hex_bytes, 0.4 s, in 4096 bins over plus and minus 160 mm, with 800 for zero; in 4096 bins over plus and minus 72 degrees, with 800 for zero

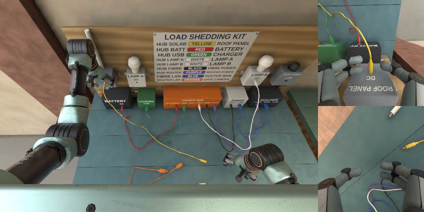R 339 744 123, 0 100 0, -77 0 64, 36, tips 0 -27 130, 12 26 131, -12 26 131. L -273 604 478, 1 100 7, -100 0 5, 36, tips 0 27 130, 12 -25 131, -12 -26 130. Base. Head 0 58. Camera 816, 0 85 52, 100 0 0

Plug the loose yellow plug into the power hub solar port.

8807A882E802804AF6B6D800800800800800800800800800B9E80079E7FB7037FAB5D8007ED7F480080C7FA800800800800800800800800
